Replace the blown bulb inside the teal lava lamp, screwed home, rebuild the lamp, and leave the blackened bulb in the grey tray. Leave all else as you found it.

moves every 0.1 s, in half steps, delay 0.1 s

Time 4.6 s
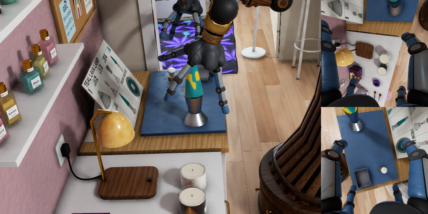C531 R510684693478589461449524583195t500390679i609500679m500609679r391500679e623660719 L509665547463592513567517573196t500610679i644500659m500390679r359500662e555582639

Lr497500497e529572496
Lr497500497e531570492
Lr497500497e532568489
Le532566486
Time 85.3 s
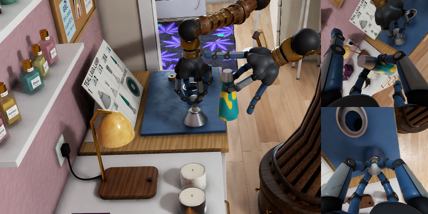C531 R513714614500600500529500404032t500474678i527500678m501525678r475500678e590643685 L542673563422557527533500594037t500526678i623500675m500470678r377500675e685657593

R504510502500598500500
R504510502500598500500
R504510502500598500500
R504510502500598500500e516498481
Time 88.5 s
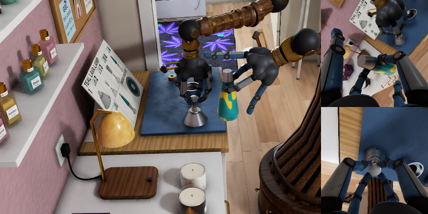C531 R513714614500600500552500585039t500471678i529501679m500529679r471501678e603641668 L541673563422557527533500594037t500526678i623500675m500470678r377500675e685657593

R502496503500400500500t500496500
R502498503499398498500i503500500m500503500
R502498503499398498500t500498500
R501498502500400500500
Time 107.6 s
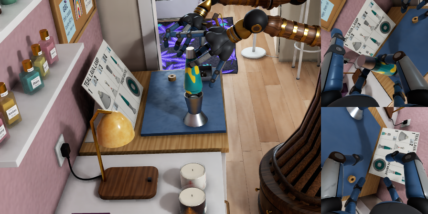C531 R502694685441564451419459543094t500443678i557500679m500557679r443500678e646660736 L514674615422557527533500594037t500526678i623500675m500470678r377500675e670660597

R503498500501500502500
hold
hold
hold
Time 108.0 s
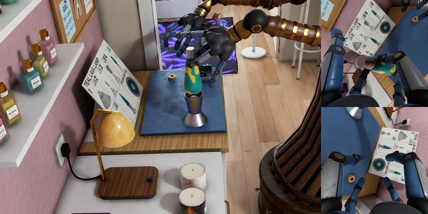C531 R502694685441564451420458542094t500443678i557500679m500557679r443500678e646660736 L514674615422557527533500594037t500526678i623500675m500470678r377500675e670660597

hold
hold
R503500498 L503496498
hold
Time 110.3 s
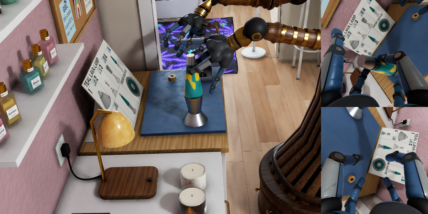C531 R502694685441564451420458543094t500443678i557500679m500557679r443500678e646660736 L514681614422556527533500594037t500526678i623500675m500470678r377500675e672660597

Lt500501500i499500500m500499500r501500500
L504500499t500502500m500499500
L504498499t500502499m500499499
L506494498t500508500i508500495m499495499r492500495e501498492
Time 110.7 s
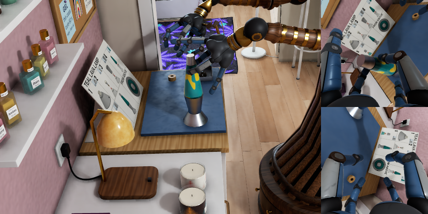C531 R502694685441564451420458543094t500443678i557500679m500557679r443500678e646660736 L515681614422556527533500594042t500529678i622500675m501467679r378500675e672660597

L510492497t500513500i514500491m499488499r486500491
L515488497t500513501i516500489m499488500r484500489
L520484493i513500490m500492501r487500490
L532476489i510500492m500497501r490500492
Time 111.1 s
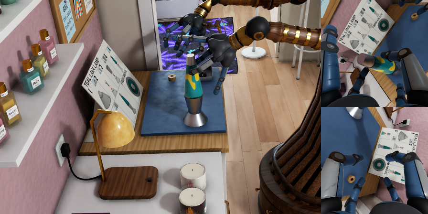C531 R502694685441564451420458543094t500443678i557500679m500557679r443500678e646660736 L517679613422556527533500594066t500542679i637500666m500457678r363500665e675659595

L543470484i507500494r493500494
L549466476t500501500
L554466468i502500498
L555472457r497500497
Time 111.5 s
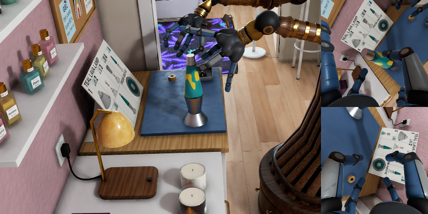C531 R502694685441564451420458542094t500443678i557500679m500557679r443500678e646660736 L526673609422557527533500594070t500544679i645500659m500455679r357500660e684657593

L554478445
L551482438
L547484438
L541486448
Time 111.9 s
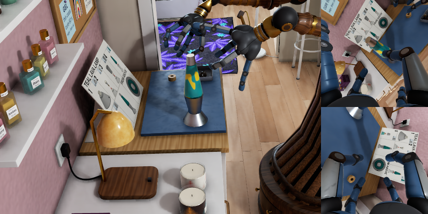C531 R502694685441564451420458542094t500443678i557500679m500557679r443500678e646660736 L537668599422557527533500594070t500545679i646500658m500455679r357500661e691655592

L534490458
L521492472e513494491
L514496485
Lr496500496
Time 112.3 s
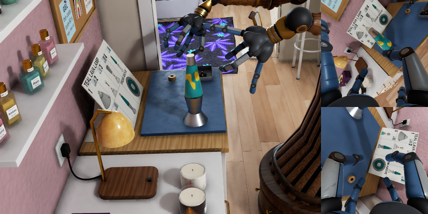C531 R502694685441564451420458542094t500443678i557500679m500557679r443500678e646660736 L544666589422556527533500594070t500545679i646500658m500455679r357500661e697652591

hold
hold
L503498500r497500497
hold
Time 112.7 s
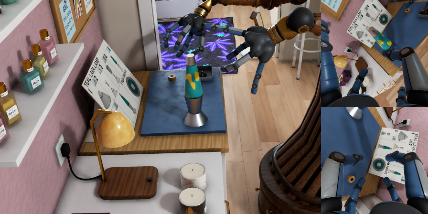C531 R502694685441564451420458543094t500443678i557500679m500557679r443500678e646660736 L544666588422557527533500594070t500545679i646500658m500455679r357500661e698652591

hold
Lr497500497
hold
hold
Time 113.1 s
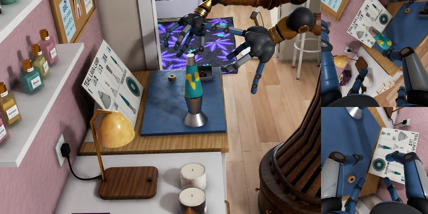C531 R502694684441564451420458542094t500443678i557500679m500557679r443500678e646660736 L544666588422557527533500594070t500545679i646500658m500455679r359500662e698652591

Lr497500497
hold
Lr497500497
Lr497500497
Lr497500497
Lr497500497
Lr496500496
hold
Lr494500495
hold
hold
Lr495500496
Lr495500496
Lr495500496
Lr496500496
Lr497500497
done
